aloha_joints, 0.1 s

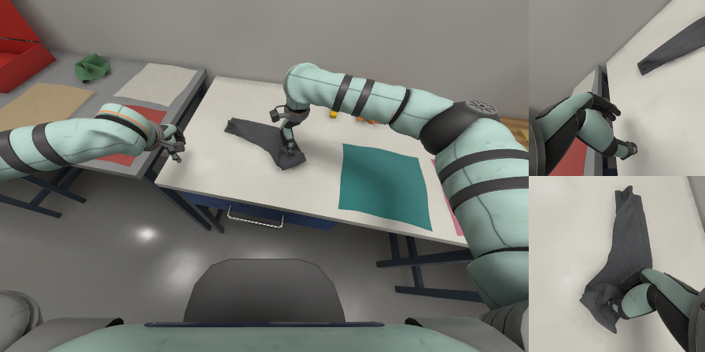R joints 85 39 -70 85 116 -106 76, 500 -80 870, -57 -20 -80, 75 28 -60, 0, tips 15 40 101, 18 51 105, 3 43 102. L joints 61 78 -55 131 74 -91 105, 475 243 903, 0 0 -100, -100 -10 0, 50, tips 13 -8 104, 18 -71 105, 4 -71 105. Torso joints 202. Base. Head 0 50. Camera 159 1 1306, 50 0 -87, 0 -100 0
[1.073, 1.359, -0.965, 2.291, 1.297, -1.595, 1.840, 0.62, 0.013, -0.008, 0.104, 0.018, -0.071, 0.105, 0.004, -0.071, 0.105, 1.480, 0.688, -1.223, 1.492, 2.026, -1.846, 1.330, 0.00, 0.015, 0.040, 0.101, 0.018, 0.051, 0.105, 0.003, 0.043, 0.102, 0.202, 0.000, 0.000, 0.000, -0.001, 0.873]

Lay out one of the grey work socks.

[1.073, 1.360, -0.965, 2.291, 1.297, -1.594, 1.840, 0.63, 0.013, -0.008, 0.104, 0.018, -0.071, 0.105, 0.004, -0.071, 0.105, 1.492, 0.622, -1.239, 1.351, 2.080, -1.886, 1.277, 0.00, 0.018, 0.067, 0.083, 0.016, 0.025, 0.092, 0.004, 0.038, 0.099, 0.202, 0.000, 0.000, 0.000, 0.000, 0.873]
